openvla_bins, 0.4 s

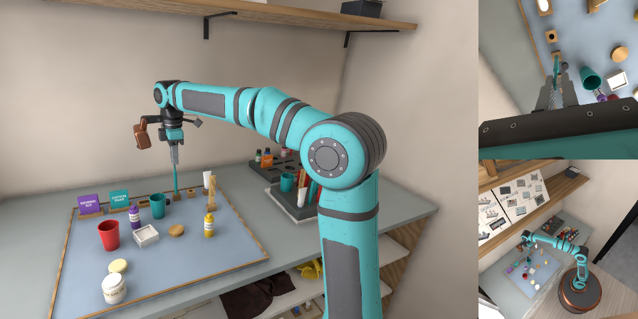R -225 0 877, -5 91 42, 41 40 -82, 13. Camera 557, 5 -91 -42

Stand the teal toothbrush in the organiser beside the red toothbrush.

146 88 125 128 128 128 22
